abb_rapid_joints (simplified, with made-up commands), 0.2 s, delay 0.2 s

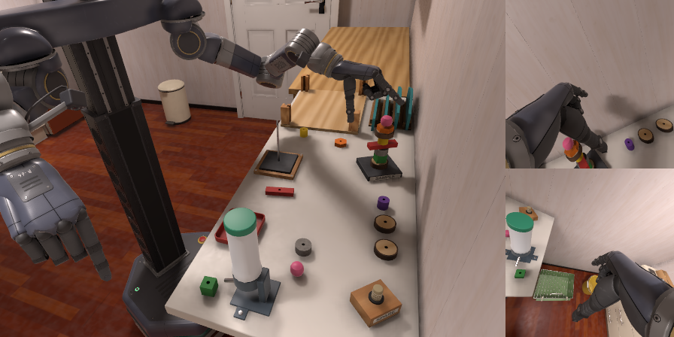R joints 58 78 -53 92 62 -93 21, 543 -328 274, 0 0 -100, 100 0 0, 72, tips 15 -12 123, 15 105 124, 6 43 74, -10 40 66, -21 39 59. L joints 59 61 -63 99 25 -61 51, 632 322 248, 52 -7 -85, -81 -34 -47, 72, tips 15 12 123, 15 -106 124, 6 -44 75, -10 -40 66, -22 -39 60. Torso joints 601. Base. Camera 936 -361 609, -60 55 -59, 71 69 -8
T_ROB_R: MoveAbsJ [57.7,78.2,-52.6,92.3,61.5,-92.8,20.6], v10, fine, tool0;
T_ROB_R: g_MoveTo 71.8;
T_ROB_R: Set_thumb [15.1,-12.3,123.0];
T_ROB_R: Set_index [15.5,105.5,123.8];
T_ROB_R: Set_middle [5.9,43.5,74.0];
T_ROB_R: Set_ring [-10.1,40.2,66.3];
T_ROB_R: Set_little [-21.0,39.3,59.5];
T_ROB_L: MoveAbsJ [59.0,61.2,-62.9,99.1,24.7,-61.4,50.6], v10, fine, tool0;
T_ROB_L: g_MoveTo 71.8;
T_ROB_L: Set_thumb [15.1,12.3,123.0];
T_ROB_L: Set_index [15.5,-105.6,123.8];
T_ROB_L: Set_middle [6.0,-43.6,74.5];
T_ROB_L: Set_ring [-9.8,-40.3,66.4];
T_ROB_L: Set_little [-21.5,-38.8,60.3];
Set_torso [600.5];
Set_base [0.0,0.0,0.0];

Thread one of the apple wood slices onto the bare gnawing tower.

T_ROB_R: g_MoveTo 71.6;
T_ROB_R: Set_thumb [14.9,-12.0,123.1];
T_ROB_R: Set_index [15.7,105.6,124.2];
T_ROB_R: Set_middle [5.9,43.4,73.9];
T_ROB_R: Set_ring [-10.1,40.5,66.2];
T_ROB_R: Set_little [-20.7,39.3,59.5];
T_ROB_L: MoveAbsJ [60.6,63.6,-66.6,98.0,24.1,-61.3,51.0], v80, fine, tool0;
T_ROB_L: Set_thumb [15.0,12.0,123.1];
T_ROB_L: Set_index [15.7,-105.7,124.2];
T_ROB_L: Set_middle [6.1,-43.5,73.8];
T_ROB_L: Set_ring [-9.8,-40.4,66.2];
T_ROB_L: Set_little [-21.4,-38.9,60.9];
Set_base [-0.1,-0.1,0.0];
